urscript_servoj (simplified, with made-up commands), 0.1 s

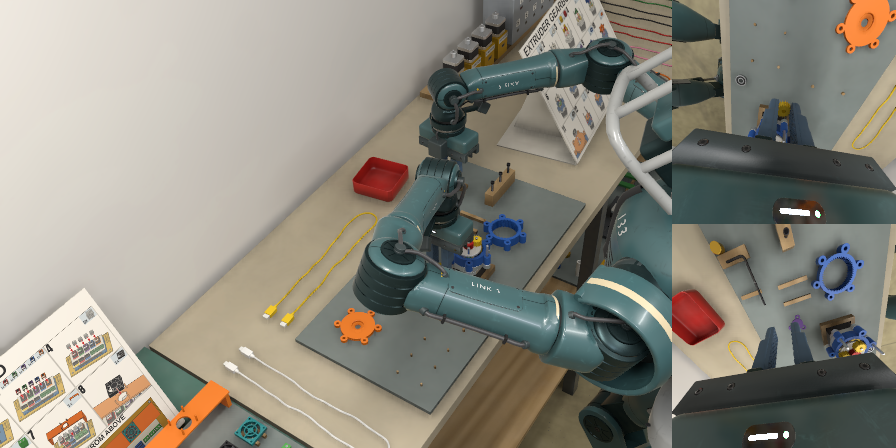R joints 99 19 -95 73 -81 91 -35, 538 -81 139, -1 0 -100, -100 2 1, 20. L joints 114 33 -112 109 -74 76 -15, 418 113 120, 0 0 -100, 100 8 0, 16. Torso joints 379. Base. Camera -209 940 1193, 54 -50 -68, -74 -66 -10
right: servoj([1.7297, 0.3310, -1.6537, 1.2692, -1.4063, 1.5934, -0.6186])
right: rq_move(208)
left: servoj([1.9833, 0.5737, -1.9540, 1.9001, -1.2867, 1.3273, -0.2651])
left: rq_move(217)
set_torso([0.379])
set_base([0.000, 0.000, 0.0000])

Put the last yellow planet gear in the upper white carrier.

right: servoj([1.7059, 0.3213, -1.6602, 1.1588, -1.4287, 1.5814, -0.8068])
left: servoj([2.0384, 0.4034, -1.9337, 1.8297, -1.1902, 1.3082, 0.2270])
left: rq_move(254)
set_torso([0.378])
